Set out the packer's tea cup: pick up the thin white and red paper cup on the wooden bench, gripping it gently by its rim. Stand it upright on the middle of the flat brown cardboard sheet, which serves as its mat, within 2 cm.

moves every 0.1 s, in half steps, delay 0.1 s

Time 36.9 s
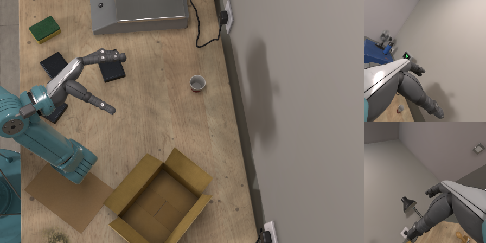C570 R407739226589493545543480412096t515488623i521606624m504606625e305802221 L481706345598512486485512402096t515512623i521394624m504394625e452773320

hold
R500496500 L500496500e492498490
R498486502e510496512 L498486502e474490472
R498472502e514488522 L496472502e459478461
R498460502e512474524 L496460504e453466463
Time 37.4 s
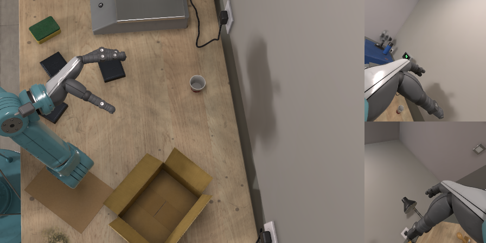C570 R407737226589493545543480412096t515488623i521606624m504606625e306801222 L481704345598512486485512402096t515512623i521394624m504394625e450772317

R498450500e514464520 L498452502e452456467
R500446500e516460516 L500448500e458450471
R500448500500500500500e512458512 L500448498e462452477
R500454500e504460514 L500454500e466456485
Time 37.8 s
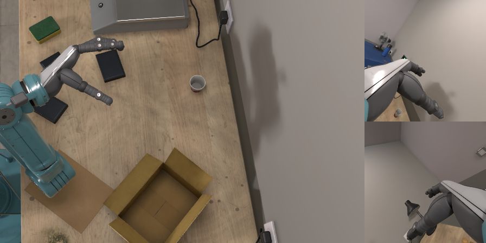C570 R407726226589493545543480412096t515488623i521606624m504606625e309794226 L481693346598512486485512402096t515512623i521394624m504394625e440762310

R500458500e502460514 L500458500e470462492
R500456500e504460512 L500456500e470458490
R500460500e502460512 L502458500e472460492
R500462498e500460512 L502460500e474462494
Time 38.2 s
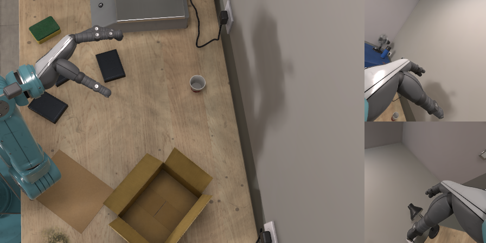C570 R407716226589493545543480412096t515488623i521606624m504606625e310785229 L481683346598512486485512402096t515512623i521394624m504394625e434752307

R500458500e504460512 L500458500e474458494
R502456500e506460512 L500456498e472456490
R502460500e504460512 L500458498e472456492
R500460498e502460512 L502462498e472458492
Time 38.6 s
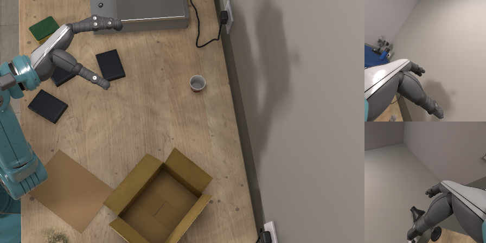C570 R407707226589493545543480412096t515488623i521606624m504606625e311777231 L481674346598512486485512402096t515512623i521394624m504394625e428743306

R500460498e504460512 L502462500e470458490
R502466498e502464516 L502466500e468460490
R502478500e498470520 L500476498e466470491
R500490500e500486516 L500488498e472482490
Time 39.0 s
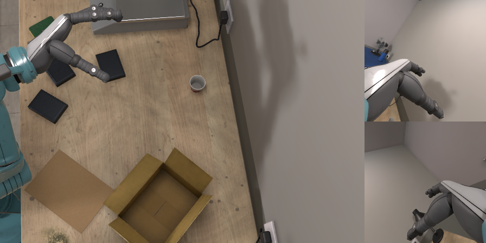C570 R407699226589493545543480412096t515488623i521606624m504606625e312768234 L481666345598512486485512402096t515512623i521394624m504394625e422734304

Le484492492
L502500498
hold
hold
